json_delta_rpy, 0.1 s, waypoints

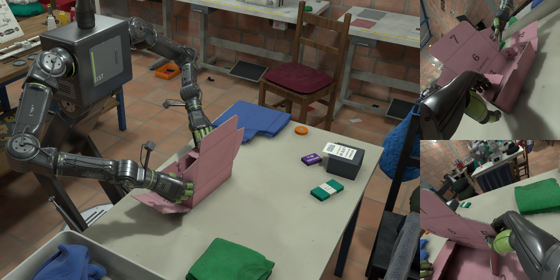R 537 -160 139, 3 87 -50, 98 -12 -16, 0, tips 15 44 121, 21 57 123, 4 58 124, -12 58 121, -28 58 109. L 417 111 81, 28 -19 -94, -67 66 -34, 63, tips 15 -9 124, 21 -88 125, 4 -86 125, -13 -85 122, -27 -86 109. Base. Camera 1168 -1151 1059, -41 73 -54, 87 50 2

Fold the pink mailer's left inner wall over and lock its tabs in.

{"right": {"position": {"x": -3.1, "y": 0.8, "z": -7.9}, "rotation": {"roll": -0.4, "pitch": 0.8, "yaw": 0.3}, "thumb": {"thumb_x": -2.3, "thumb_y": 17.9, "thumb_z": -8.9}, "index": {"index_x": -0.4, "index_y": -10.1, "index_z": -3.5}, "middle": {"middle_x": 0.7, "middle_y": -9.4, "middle_z": -4.5}, "ring": {"ring_x": 0.2, "ring_y": -2.4, "ring_z": -0.8}, "little": {"little_x": 0.1, "little_y": 0.0, "little_z": 0.0}}, "left": {"position": {"x": 7.1, "y": 2.7, "z": -2.1}, "rotation": {"roll": -1.0, "pitch": 1.4, "yaw": -8.7}, "grip": 0.48, "thumb": {"thumb_x": 1.0, "thumb_y": -13.3, "thumb_z": -1.0}, "index": {"index_x": 0.0, "index_y": 7.2, "index_z": 0.0}, "middle": {"middle_x": 0.0, "middle_y": 3.7, "middle_z": -0.1}, "ring": {"ring_x": 0.0, "ring_y": 0.6, "ring_z": 0.0}, "little": {"little_x": -0.1, "little_y": 0.5, "little_z": -0.1}}, "base": {"forward": -0.2, "left": -0.2, "turn_left": 0.0}}
